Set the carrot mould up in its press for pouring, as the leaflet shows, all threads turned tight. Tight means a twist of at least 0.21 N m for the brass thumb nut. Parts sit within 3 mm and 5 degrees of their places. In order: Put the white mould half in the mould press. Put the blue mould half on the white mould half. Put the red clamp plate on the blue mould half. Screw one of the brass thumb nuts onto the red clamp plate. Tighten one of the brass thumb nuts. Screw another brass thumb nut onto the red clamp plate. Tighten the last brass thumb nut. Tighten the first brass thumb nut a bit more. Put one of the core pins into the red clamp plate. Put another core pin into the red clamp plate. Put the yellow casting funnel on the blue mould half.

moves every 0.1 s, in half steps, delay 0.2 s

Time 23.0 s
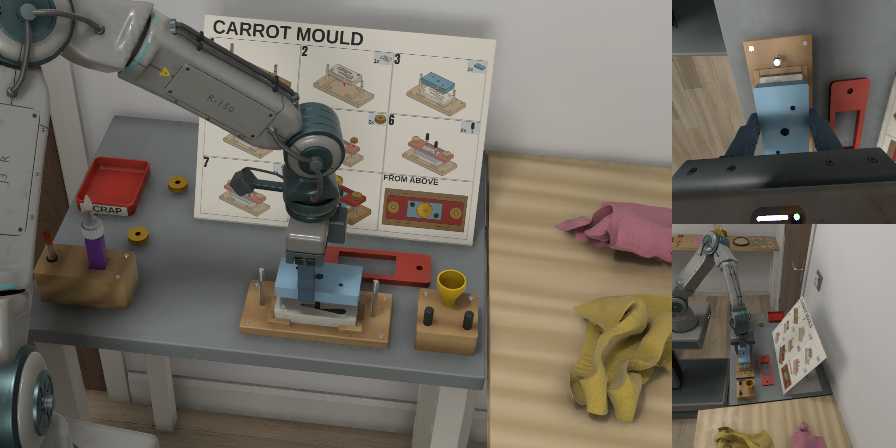C542 R495734470499600501514499599056e422628456

R500522500
R498524500498498498500
R500518500
R500514500
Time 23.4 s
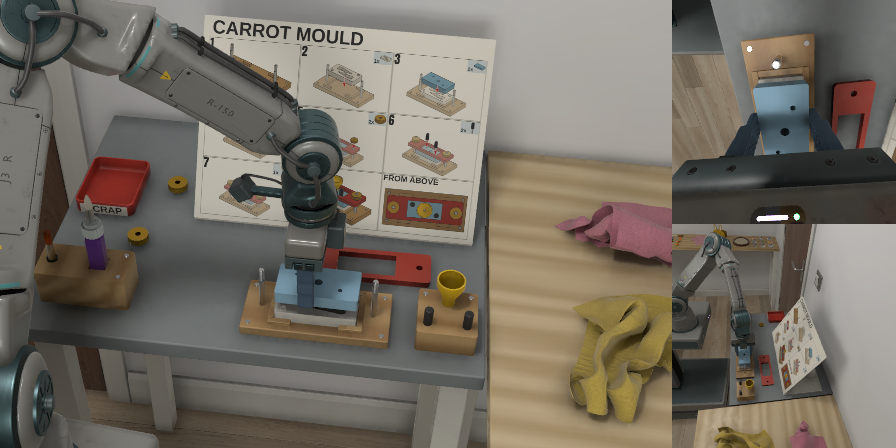C542 R494738470500600499514501599056e422629457

R500510500
R500508500
R500506500
R500504500
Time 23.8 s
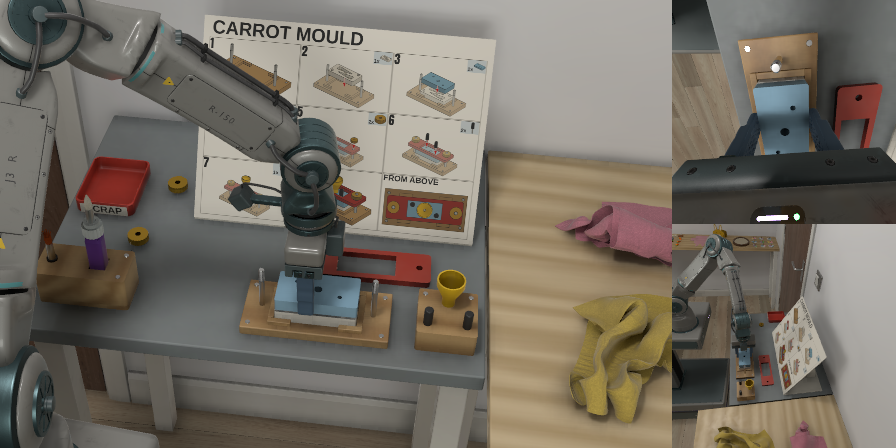C542 R494741470500600499513501599056e423630459

hold
hold
R500502500498500500510
hold
hold
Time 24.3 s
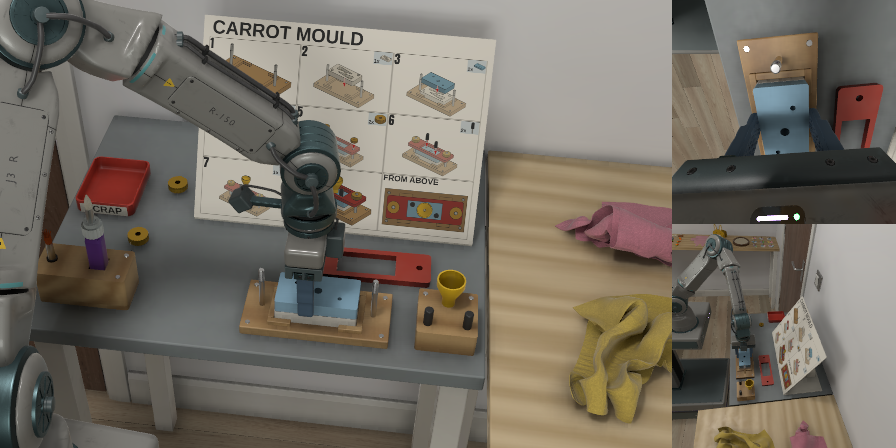C542 R494741470500600500513500599056e424631459

hold
hold
R500500500
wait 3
R500482500
R502464502
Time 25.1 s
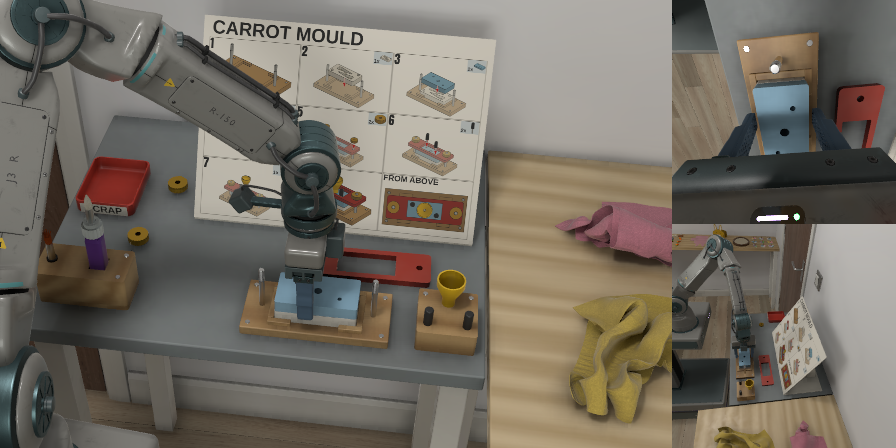C542 R494741470500600499513501599066e424631459

R509460513
R521468530500500500506e501508508
R537482553e515526527
R551496569502498500500e532542539
